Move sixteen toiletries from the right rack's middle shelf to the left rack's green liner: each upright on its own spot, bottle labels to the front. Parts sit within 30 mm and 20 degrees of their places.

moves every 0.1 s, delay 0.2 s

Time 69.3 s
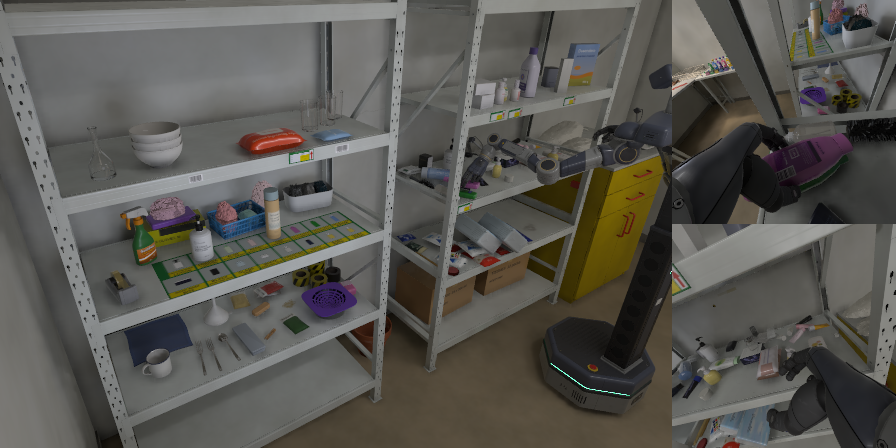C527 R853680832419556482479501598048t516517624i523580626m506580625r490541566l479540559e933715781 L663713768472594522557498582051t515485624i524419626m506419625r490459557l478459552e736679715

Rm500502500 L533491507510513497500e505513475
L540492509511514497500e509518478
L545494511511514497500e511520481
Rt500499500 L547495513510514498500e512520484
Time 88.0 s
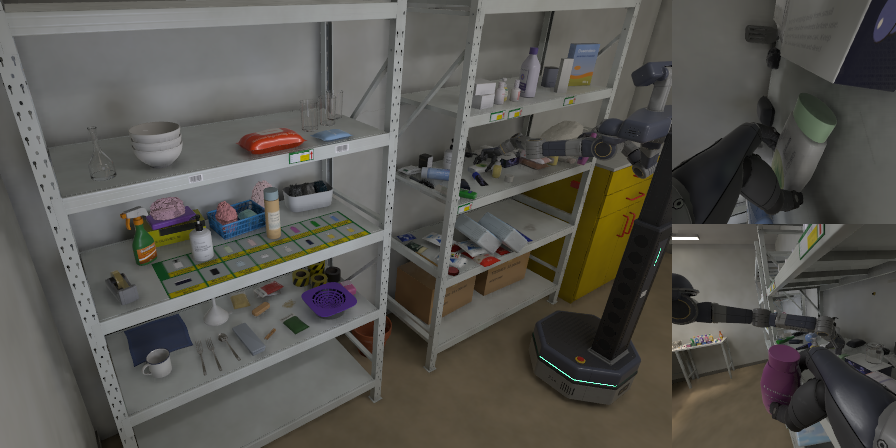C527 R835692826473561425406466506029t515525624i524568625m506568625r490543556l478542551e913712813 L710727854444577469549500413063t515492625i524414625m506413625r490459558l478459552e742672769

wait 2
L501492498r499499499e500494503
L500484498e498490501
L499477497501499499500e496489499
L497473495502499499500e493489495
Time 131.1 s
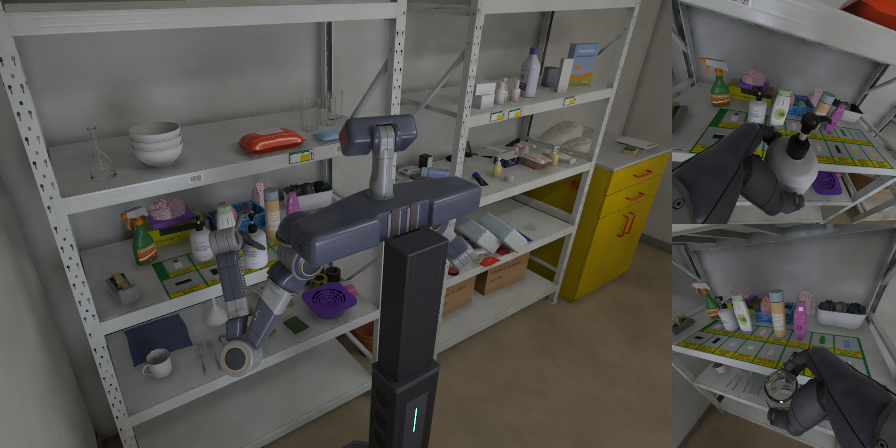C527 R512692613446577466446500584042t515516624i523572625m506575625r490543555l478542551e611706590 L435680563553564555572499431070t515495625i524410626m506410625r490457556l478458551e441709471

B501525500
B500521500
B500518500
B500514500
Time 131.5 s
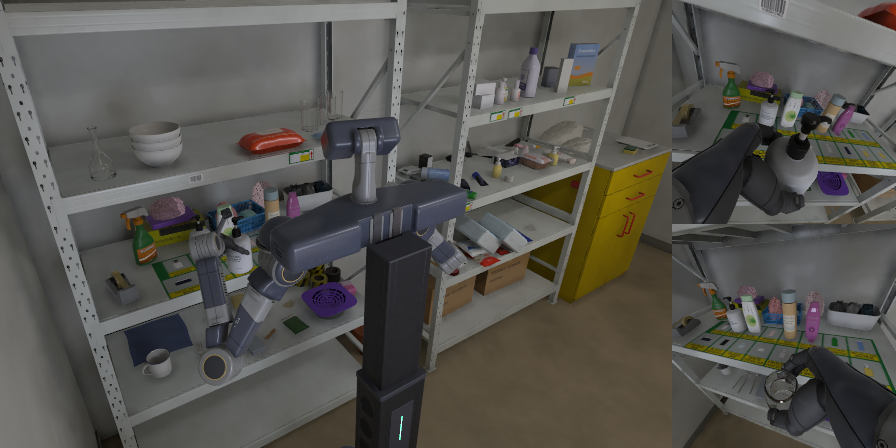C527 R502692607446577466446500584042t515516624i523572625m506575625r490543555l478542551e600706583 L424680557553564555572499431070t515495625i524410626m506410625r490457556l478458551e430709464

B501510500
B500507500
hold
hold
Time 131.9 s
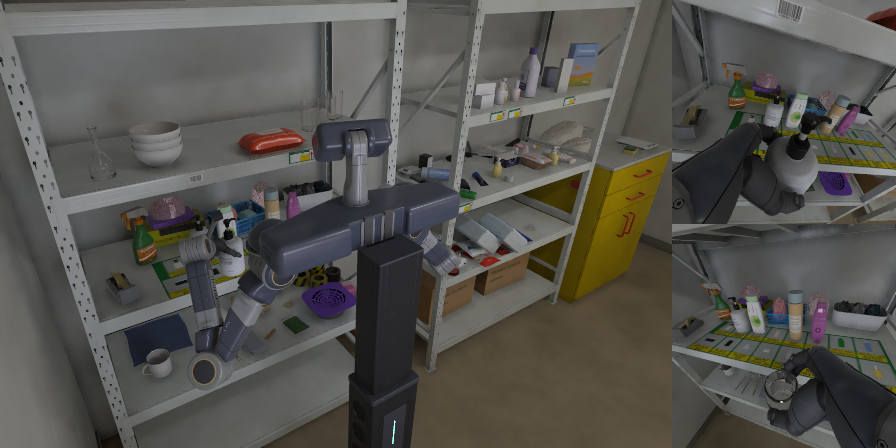C527 R497692604446577466446500584042t515516624i523572625m506575625r490543555l478542551e595706580 L420680554553564555572499431070t515495625i524410626m506410625r490457556l478458551e425709461

hold
hold
hold
hold
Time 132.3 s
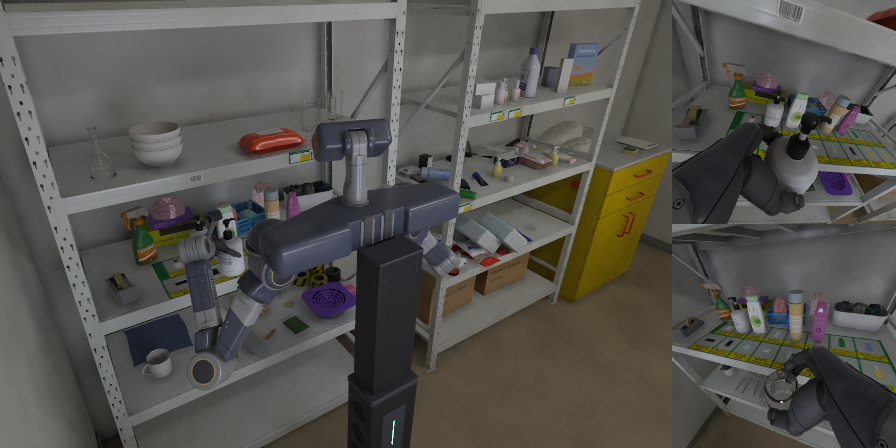C527 R497692604446577465446500584042t515516624i523572625m506575625r490543555l478542551e594706579 L420680554553564555572499431070t515495625i524410626m506410625r490457556l478458551e424709460

R490501499 L492501505500499500500
R480503501 L484504513500498500500
R470505503 L477507520500496500500
R463506503501501500500 L472509525500494500500
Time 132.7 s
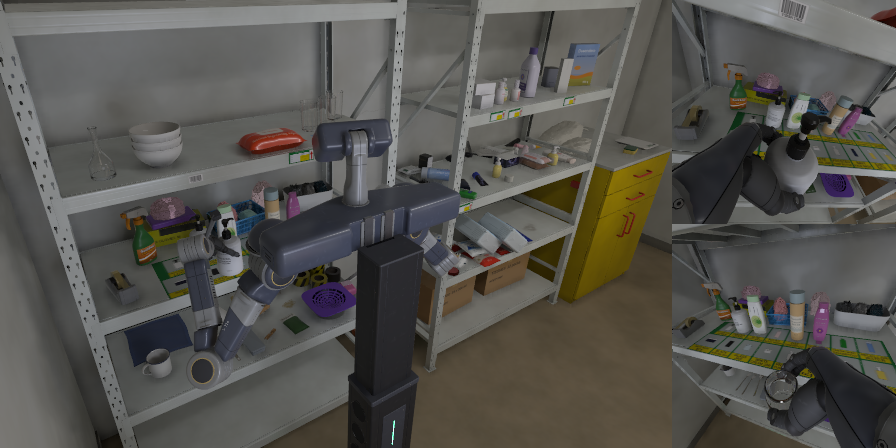C527 R494692604446577465446500584042t515516624i523572625m506575625r490543555l478542551e593706581 L417680556553564556573499432070t515495625i524410626m506410625r490457556l478458551e423709461

R458507503 L468510528500492501500e487496512
R456507503501501500500 L467510529500490501500e486495513
R455508503502501500500 L466510528500488501500e487496515
R455509504502501500500 L466511527500488501500e489497517
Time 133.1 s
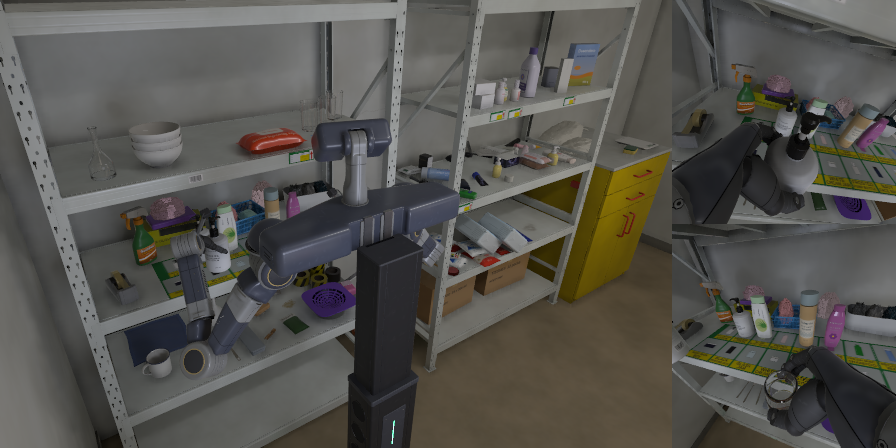C527 R476696606446577466446499584042t515516624i523572625m506575625r490543555l478542551e583705592 L404685568547565560579499439070t515495625i524410626m506410625r490457556l478458551e419708466

R456511505 L465512527500489501500e489496518
R456512506501501501500 L464513527500490501500e488495518
R456512507 L464513527500491501500e487494519
R457512508 L465512528500491500500e486492521
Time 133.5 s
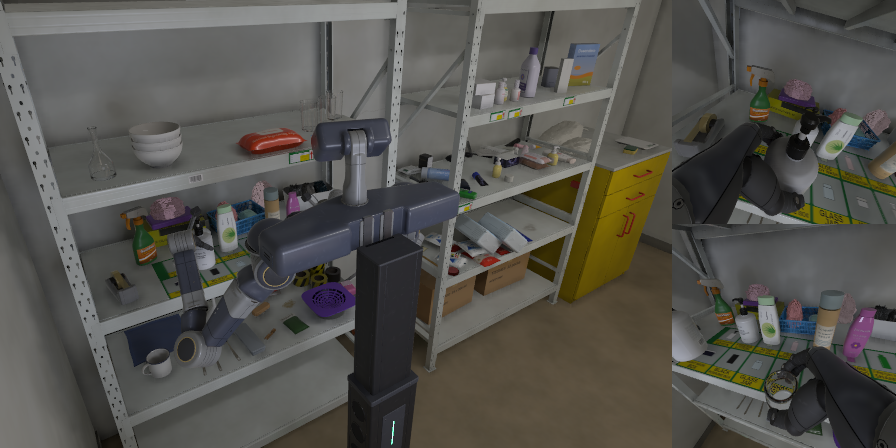C527 R456701608446578468447498585042t515516624i523572625m506575625r490543555l478542551e568702602 L387692582536565566588499453070t515495625i524410626m506410625r490457556l478458551e413706474

R457511508501500501500 L465510529500492500500e486490524
R458511507 L467510530500493500500e487489526
R460510507 L470508530501492500500e487488526
R463510506 L472507529501492501500
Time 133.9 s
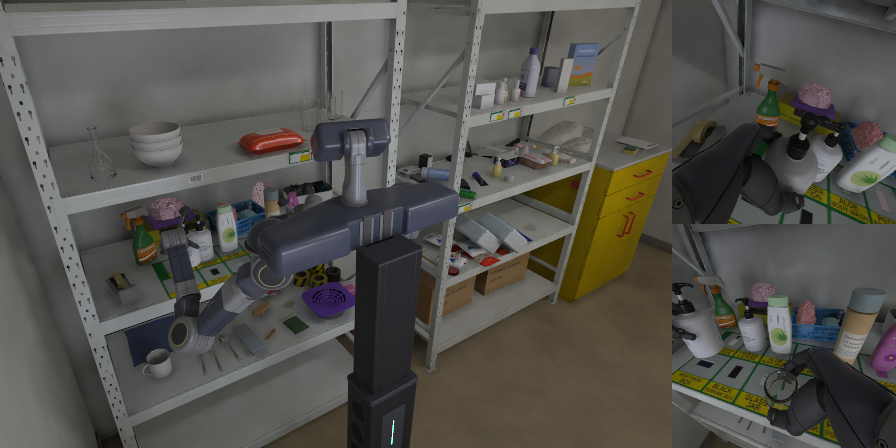C527 R435706612446578468446497584042t515516624i523572625m506575625r490543555l478542551e552699607 L371699595529566570593498463070t515495625i524410626m506410625r490457556l478458551e408703483

R468510505 L476506526500493501500
R473510504501500502500 L480506523500494500500
R480513504e483496498 L485508519500494500500
R487515503 L489511514500495501500
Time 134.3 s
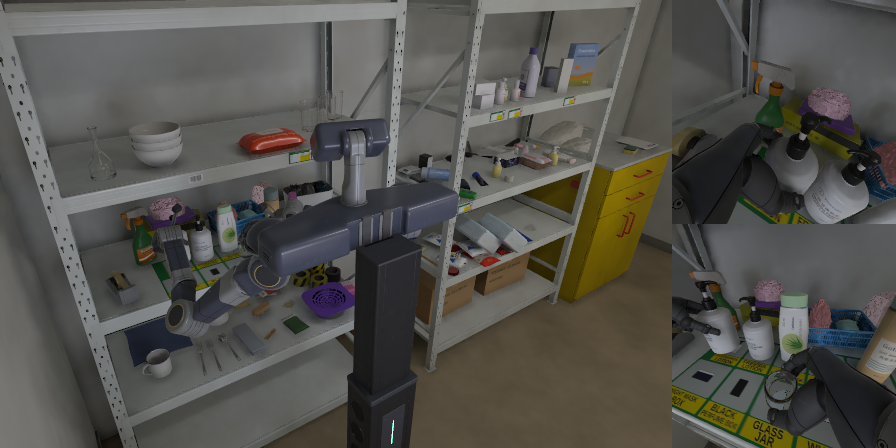C527 R419712614446578468446497584042t515516624i523572625m506575625r490543555l478542551e538696608 L358704609522566572596498473070t515495625i524410626m506410625r490457556l478458551e403698494

R494515501 L494512508
R499515500 L499512502
R502512499 L501510499501499500500
R502508499 L502507499
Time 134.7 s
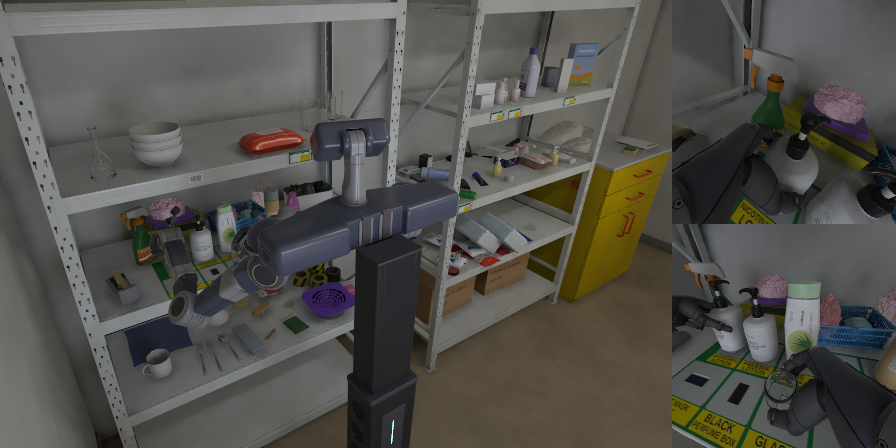C527 R413719616445578469446496584042t515516624i523572625m506575625r490543555l478542551e533696607 L353711614518566573597498478070t515495625i524410626m506410625r490457556l478458551e403697501

R502504500 L502502499t503464494i498518499m501518498
R502502500
hold
Rt500535490m500481493
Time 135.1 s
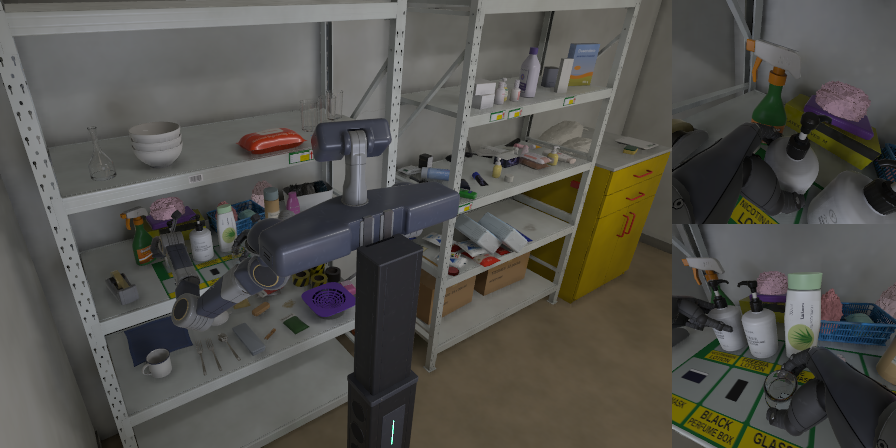C527 R413722616445577469446496584042t517516624i523572625m506575625r490543555l478542551e533697605 L353713614517565574598499478070t516495625i524410626m507410625r490457556l478458551e404699501

R501500500500500500500 L501498499500500500500
hold
L500499500
hold
hold
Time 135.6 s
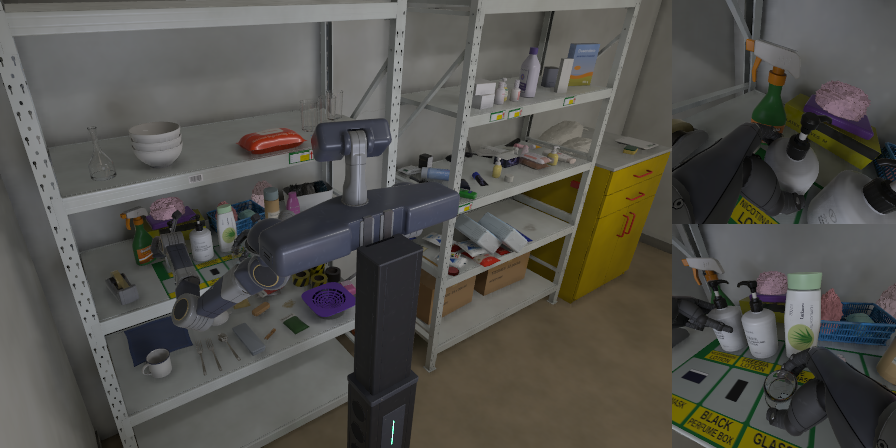C527 R413722616445577469446496584042t517516624i523572625m506575625r490543555l478542551e533698605 L353713614517566574598499478070t516496624i524411625m507411625r490457556l478458551e405699501

hold
Rt499527494i499488497m500486495 L501500499t501472497i498512500m500513499
Rt499509499i500496500m500495499 Lt500490500i499504500m500504500
Rt500499500i500501500m500501500 Lt500501500i500499500m500499500
Rt500498500i500502500m500502500 Lt500502500i500498500m500498500
Rt500497500i499503500m500503500 Lt500502500i500497500m500497500
Rt500497500i499504500m500504500 Lt500503500i500496500m500495500
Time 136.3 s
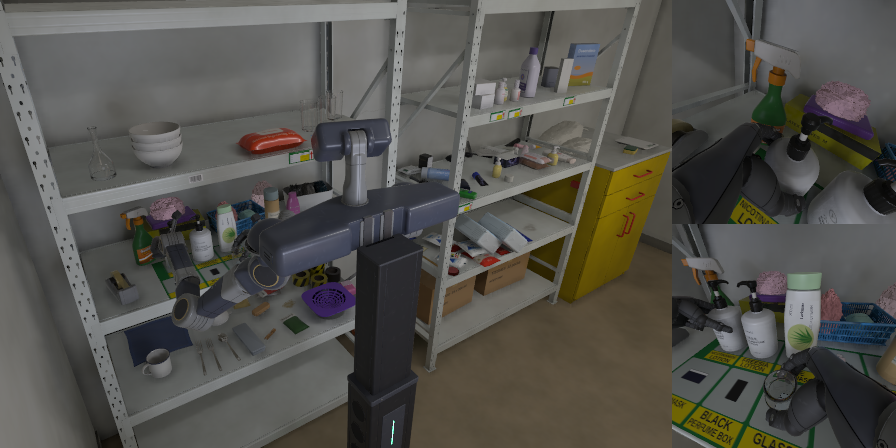C527 R413722616445577469446496584045t517515625i524573626m506576625r490543555l478542551e533698605 L353713614517565574598499478073t516498624i524410625m507410625r490457556l478458551e405699501

Rt499490499i500513500m500511500r500498504l501498504 Lt500511499i500489500m500489500r500500503l500502504
Rt499490500i500514500m500512500l500499503 Lt499510500i500491500m500491500r500501504l500501503
Rm500508500r500498507l501498506 Lt499505500r500502507l501502506
Rt499498500r500500504l500499503 Lm499499500r500501504l501500503
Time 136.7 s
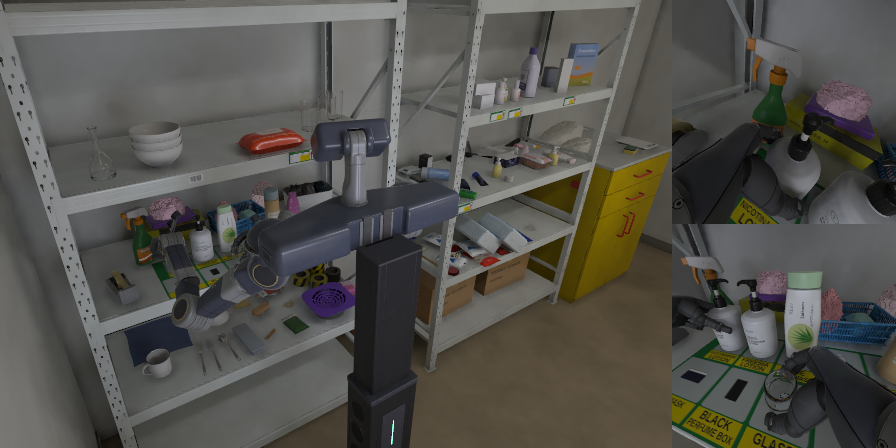C527 R412722616445577469446496584061t516507624i523583626m506585625r490542558l478541553e533698605 L353713614517566574598499478091t516507624i524400626m507401625r490458558l478459553e405699501

R502498500m500501500r500500503l500500503 Lr500499503l500500503
R505495501r500500502l500500502 L501496496t500499500r500500502l500500502
R509491503l501499502 L500493492
R512486505500500499500r500500502l501499502 L499489487499500500500r500500502
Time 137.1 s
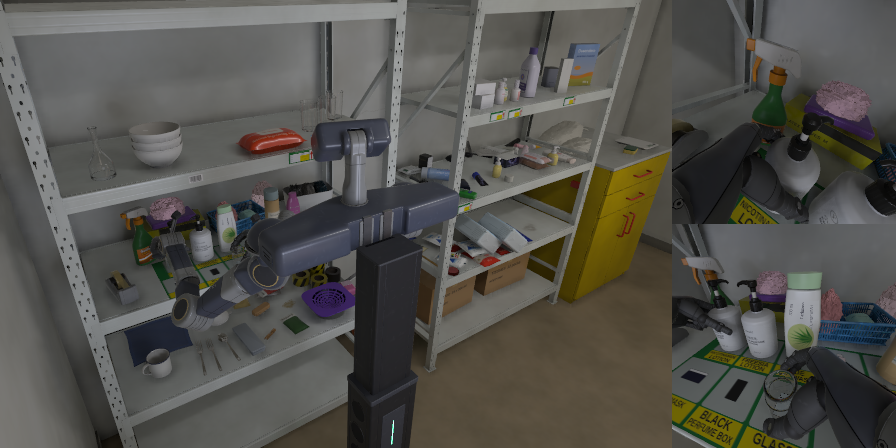C527 R413722616445577469446496584072t515503624i523590626m506590625r490541563l478540557e533698605 L353713614517566574598499478095t515509624i524398625m506398625r490458563l478460557e405699501

R516481507 L498485483r500500502l501500501
R521477507499501501500r500500502 L497482480
R526476506499502502500r500499501 L497480476500499500500r500501501
R534476504499502502500e526501504 L500480470499498499500l500501501
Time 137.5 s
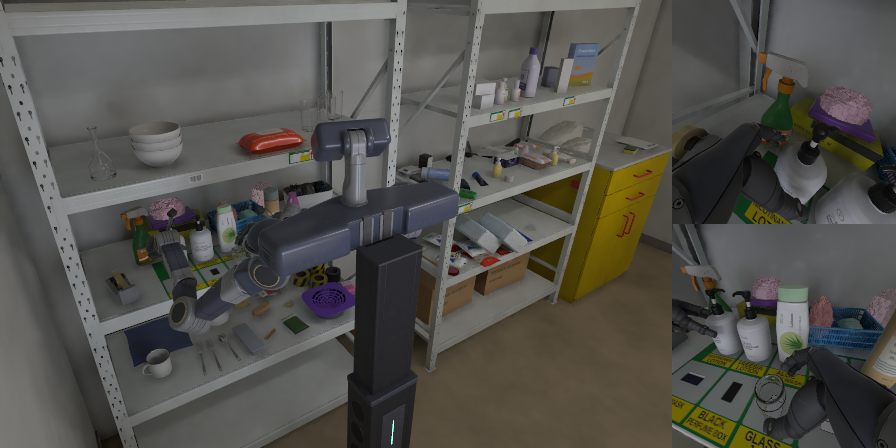C527 R418715619445578469447496584071t515504624i523590626m506590625r490541565l479539559e537696607 L352708608517566573598498479095t515508624i524398625m506398625r490459565l478460559e404699498

R540476501498502503500e532503501 L502482465497496499500e499498480
R544478497498502503500e534508496 L505486461496495499500e502501477
R547481495499502503500e535510492 L509490458496495499500e507506476
R547483494499503503500e535511488 L513494457497495499500e511510476
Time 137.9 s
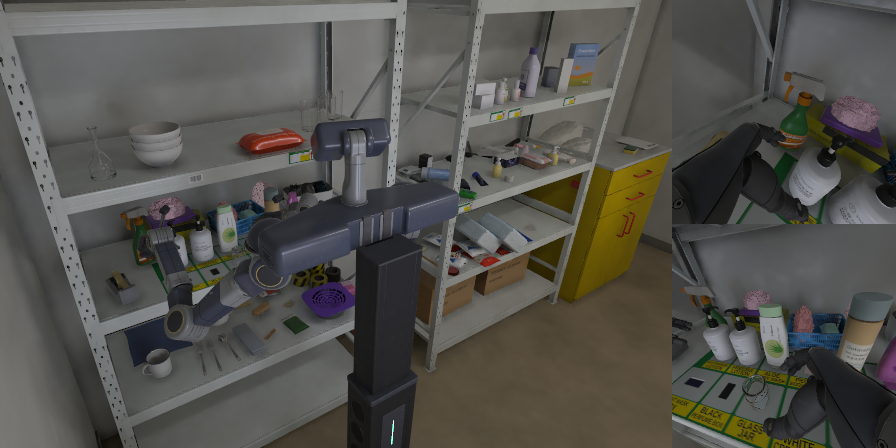C527 R433704620441575469450496586072t515504624i523590626m506590625r490540566l479539559e548698608 L351700594514568572599497483095t515508624i524398625m506398625r490460566l478461560e403698490

R547483492498503503500e534511486 L515495457497495499500e513510477
R547483491498502503500e533510483 L517495458496494499500e513509479
R547483491497502504500e532510480 L519494459495494499500e512507481
R546483491497503504500 L520493460495493498500e510505483
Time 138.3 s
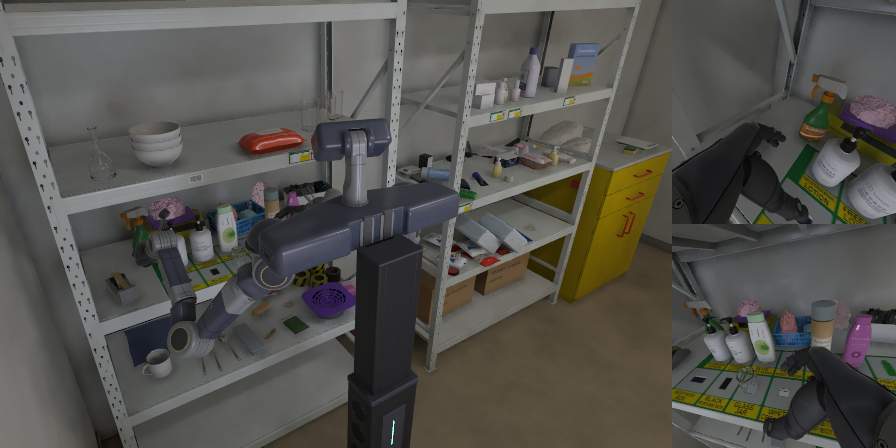C527 R451697618436571471454495589072t515504624i523590626m506590625r490540566l479539559e564703603 L355698577510571570599495491095t515508624i524398625m506398625r490460566l478461560e408703479

R546484491497503504500 L522493461494492497500e508502485
R547483491496502504500 L522493462492491497500e504498488
R546483491495502504500 L521493463492490497500e500495489
R542484492496502504500 L520493466493492497500
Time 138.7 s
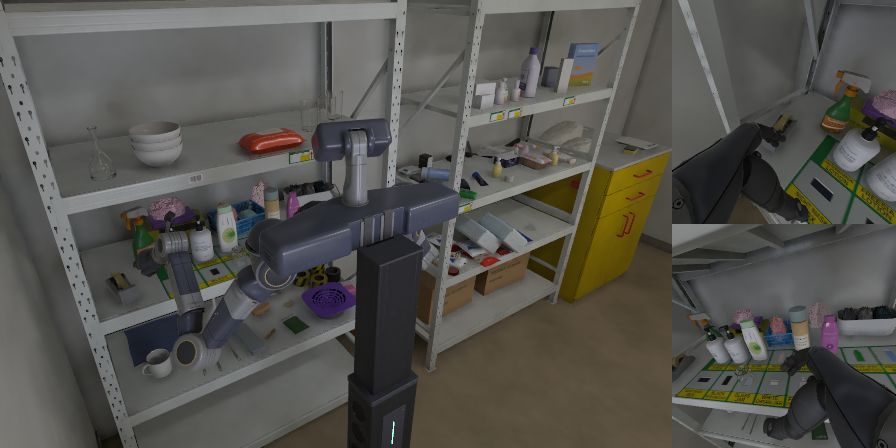C527 R474688613430565472459496591072t515504624i523590626m506590625r490540566l479539559e578708592 L364695557503577564600492505095t515508624i524398625m506398625r490460566l478461560e413705471

R538486493498502503500 L518494470494494497500
R531488494499501501500 L514495476496496498500
R523491495499500501500 L510497482498498499500
R512495498 L506499490
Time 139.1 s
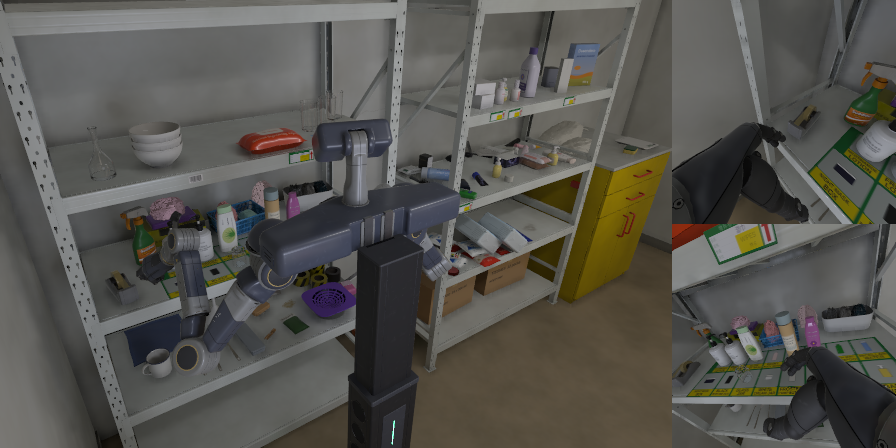C527 R491681610425560472463497593072t515504624i523590626m506590625r490540566l479539559e587711580 L372692542499582557598490518095t515508624i524398625m506398625r490460566l478461560e415704466

R504498499
hold
hold
L501499499
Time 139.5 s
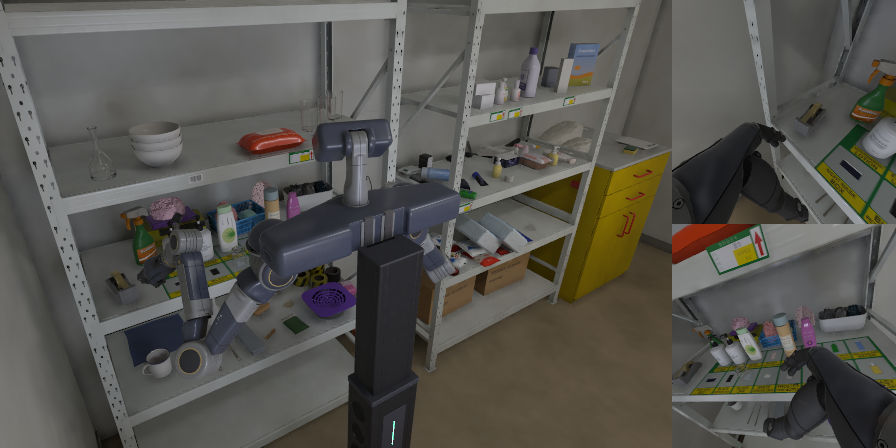C527 R496679609425559471463498593072t515504624i523590626m506590625r490540566l479539559e590711577 L374692539499583556598489519095t515508624i524398625m506398625r490460566l478461560e416705464

hold
B500499500
B500495500
B500489500
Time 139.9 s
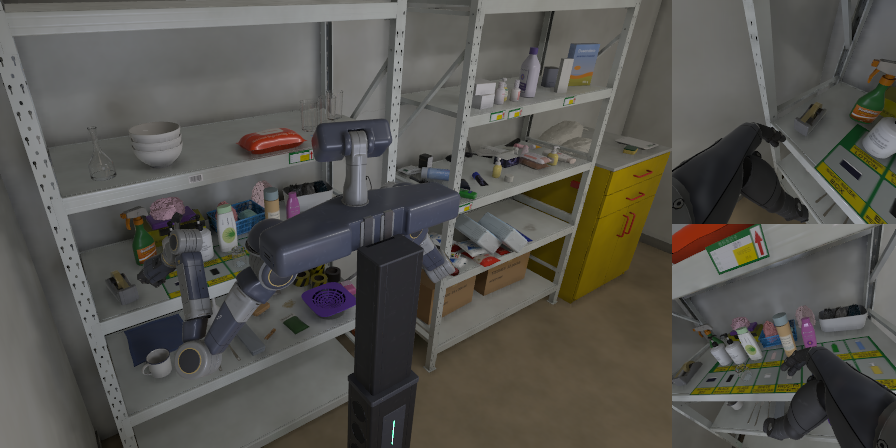C527 R496679609425559471463498593072t515504624i523590626m506590625r490540566l479539559e590711577 L374692539499583556598489519095t515508624i524398625m506398625r490460566l478461560e416705464

B500484500
B500478500
B500473500
B500468500
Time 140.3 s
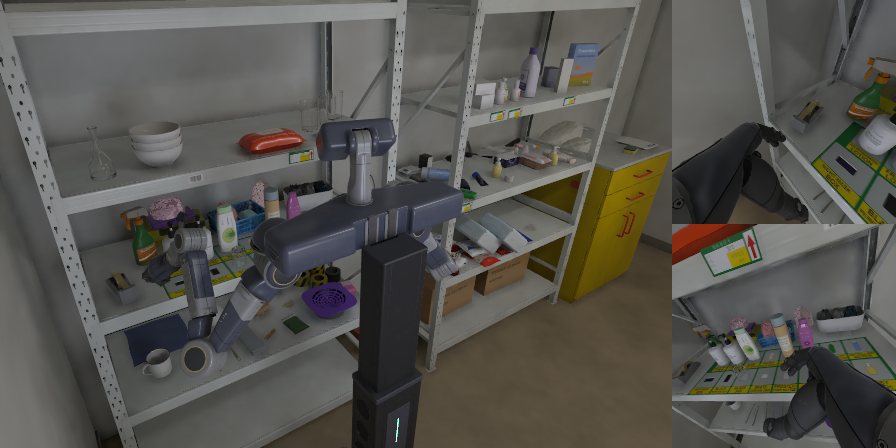C527 R500679612425560471463498593072t515504624i523590626m506590625r490540566l479539559e593711579 L378692541499583556598489518095t515508624i524398625m506398625r490460566l478461560e420705466

B500463500
B500459501
B500455501
B500451500
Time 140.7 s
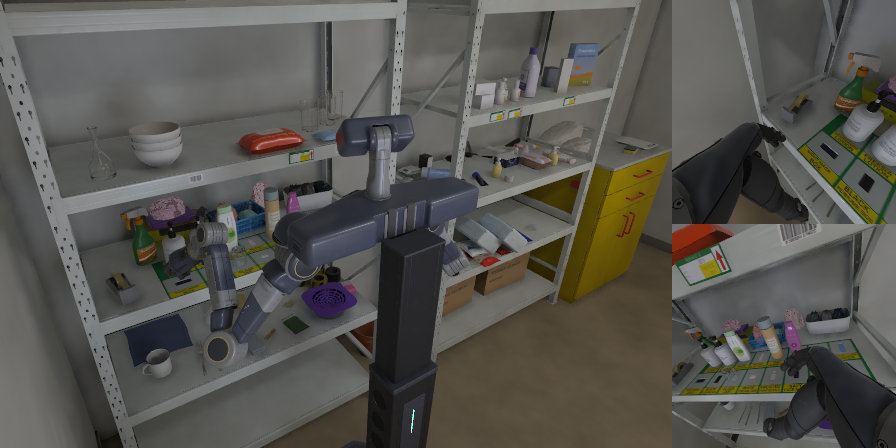C527 R513679620425560471463498593072t515504624i523590626m506590625r490540566l479539559e605711587 L391692549499583556598489518095t515508624i524398625m506398625r490460566l478461560e431705474

B500446500
B500443500
B500440500
B500438500
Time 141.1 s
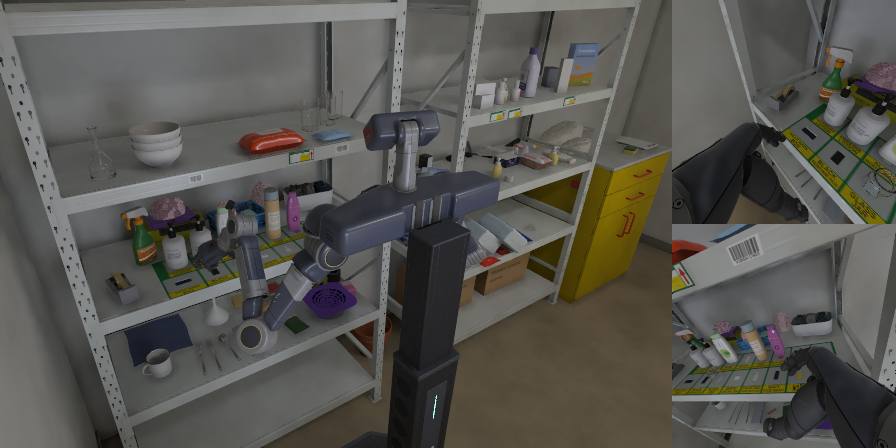C527 R532679632425560471462498593072t515504624i523590626m506590625r490540566l479539559e623711599 L410692561499583556598489519095t515508624i524398625m506398625r490460566l478461560e450705485

B500435501
B500434501
B500432500
B499431500
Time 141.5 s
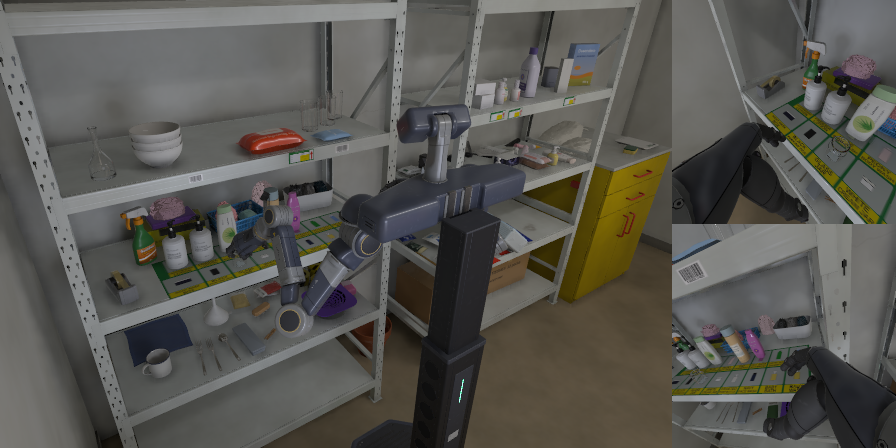C527 R555679647425560471462498593072t515504624i523590626m506590625r490540566l479539559e647711614 L434692577499583556598489519095t515508624i524398625m506398625r490460566l478461560e473705500

B499430500
B500431501
B500431501
B500431500
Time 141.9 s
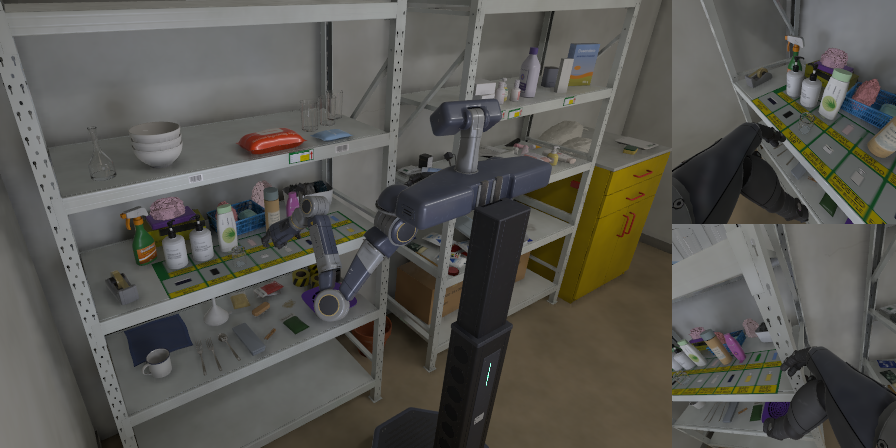C527 R582679664425559471462498593072t515504624i523590626m506590625r490540566l479539559e673711631 L460692593499583556598489519095t515508624i524398625m506398625r490460566l478461560e500705517

B500432500
B500434500
B500436501
B500439501
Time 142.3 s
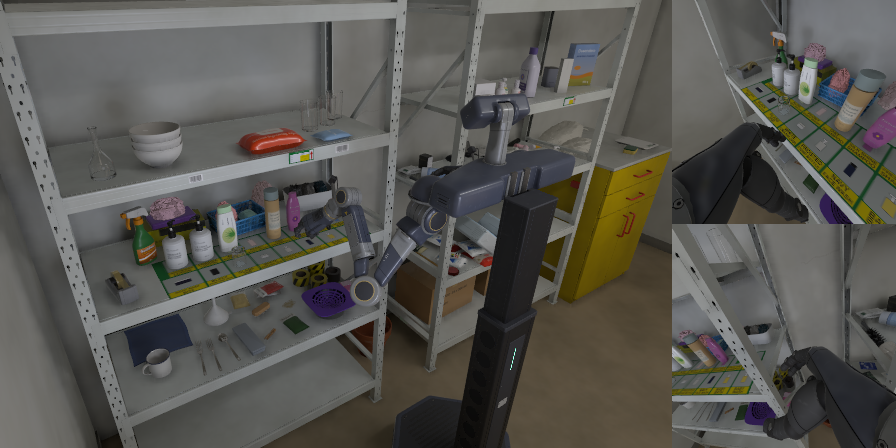C527 R607680681425559471462498593072t515504624i523590626m506590625r490540566l479539559e698711647 L486692610498583556598489519095t515508624i524398625m506398625r490460566l478461560e525705533

B500442500
B500445500
B500448500
B500452500
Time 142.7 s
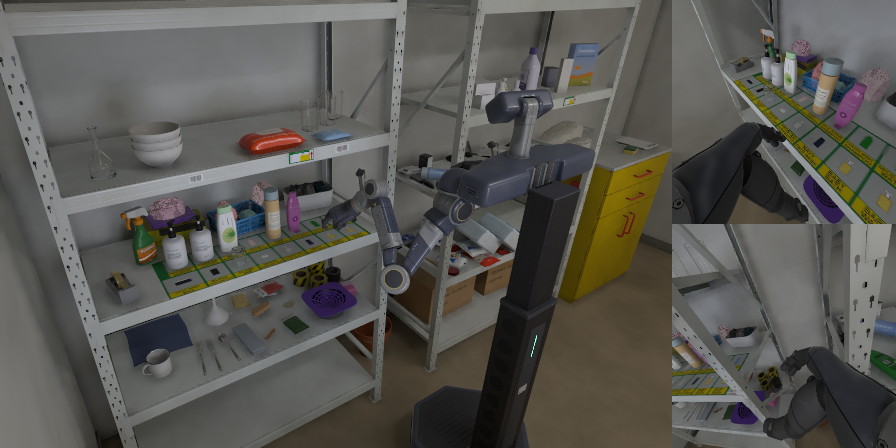C527 R630680696425559471462498592072t515504624i523590626m506590625r490540566l479539559e721711662 L509692624498583556598489519095t515508624i524398625m506398625r490460566l478461560e549705548

B500456500
B500460501
B500465501
B500470500
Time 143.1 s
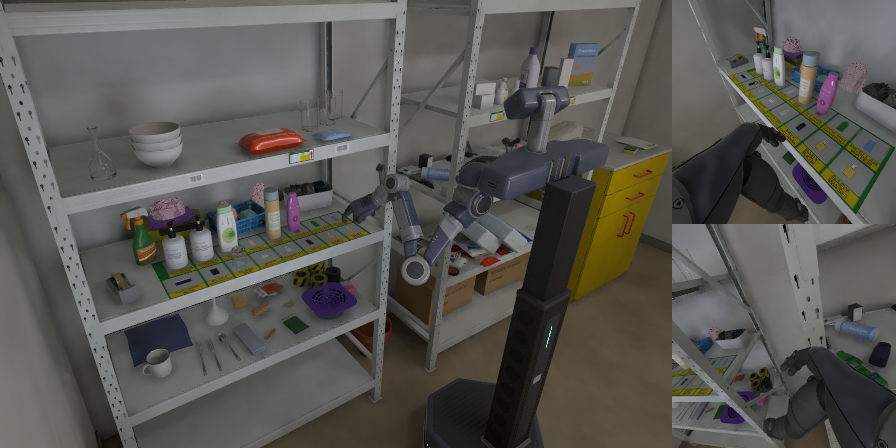C527 R648680707425559471462498592072t515504624i523590626m506590625r490540566l479539559e740711674 L527692636498583556598489519095t515508624i524398625m506398625r490460566l478461560e567705560

B500476500
B500481500
B500486500
B500491500
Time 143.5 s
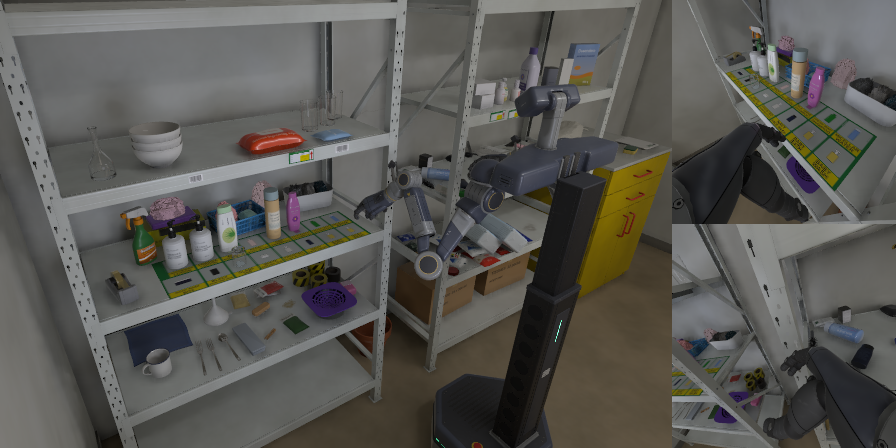C527 R658680714425559470462498592072t515504624i523590626m506590625r490540566l479539559e751711682 L537692643498583556598489519095t515508624i524398625m506398625r490460566l478461560e579705567

hold
B500497500
B500493500
B500487500
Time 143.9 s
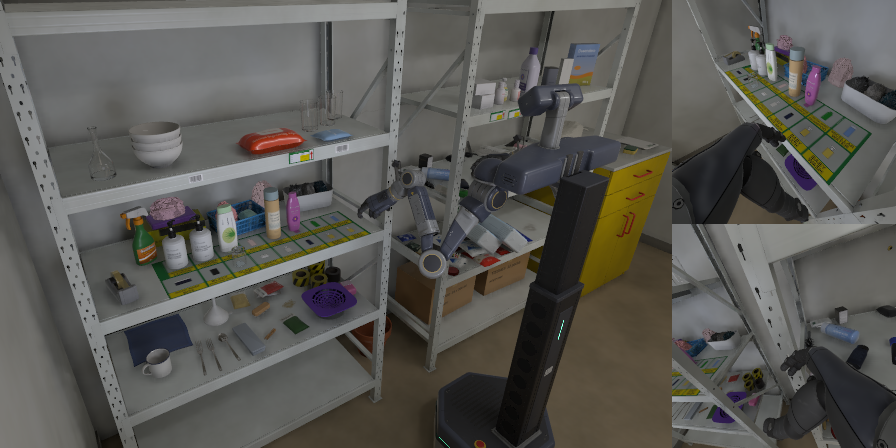C527 R661680716425559471462498592072t515504624i523590626m506590625r490540566l479539559e755711684 L540692644498583556598489519095t515508624i524398625m506398625r490460566l478461560e582705570

B499481500
B499476500
B500471500
B500466500
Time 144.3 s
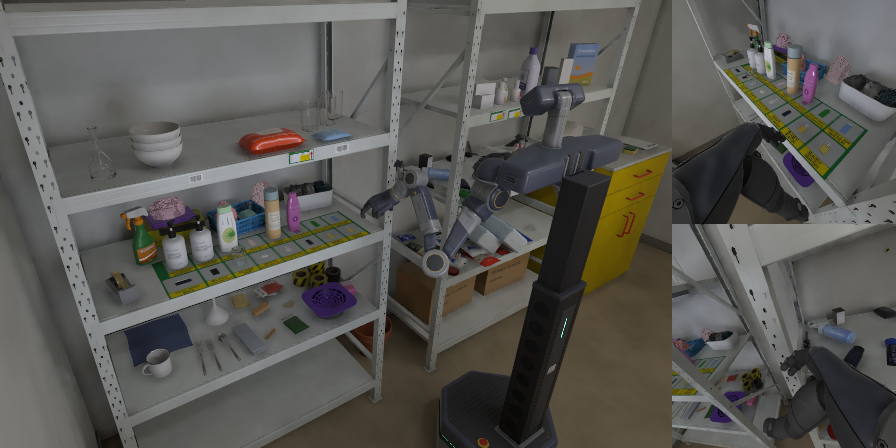C527 R665679718425560471462498592072t515504624i523590626m506590625r490540566l479539559e759711687 L544692647499583556597489519095t515508624i524398625m506398625r490460566l478461560e587705572

B500462500
R501500500 B500458500
B500453500
B500449500
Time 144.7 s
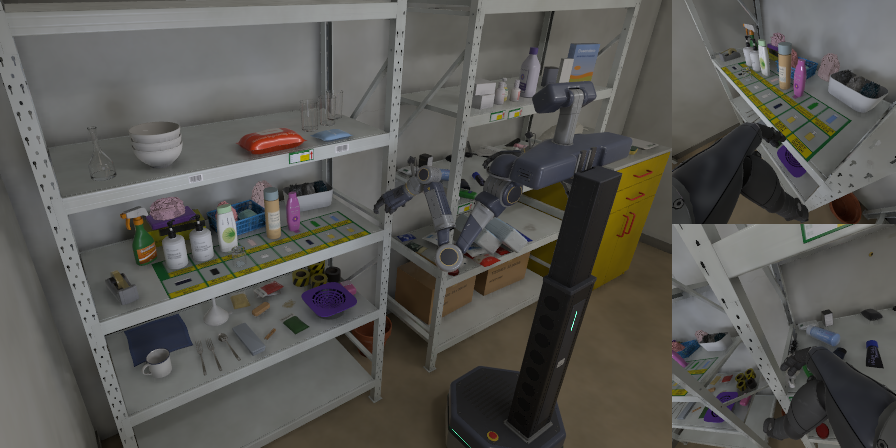C527 R679679727425560471462498592072t515504624i523590626m506590625r490540566l479539559e772711695 L558692656498583556598489519095t515508624i524398625m506398625r490460566l478461560e599705580

B500446500
B500443500
B500440500
B500437500
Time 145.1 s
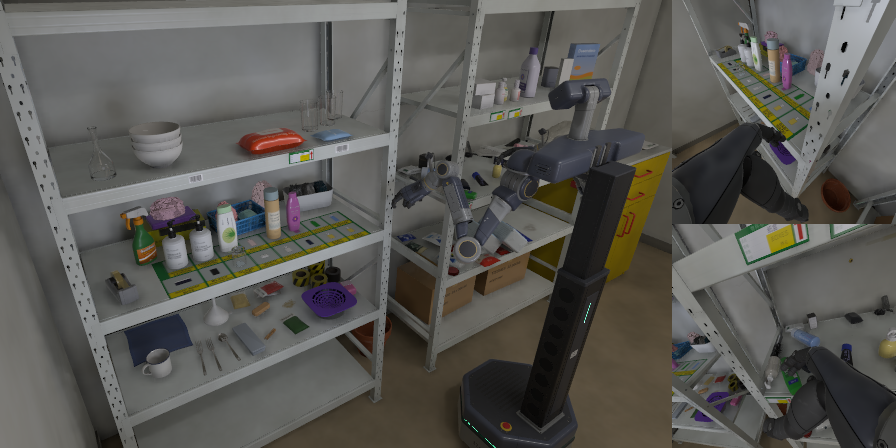C527 R699679740425560471462498592072t515504624i523590626m506590625r490540566l479539559e790711707 L578692669498583556598489519095t515508624i524398625m506398625r490460566l478461560e618705593

B500435500
B500433500
B500432500
B500431500
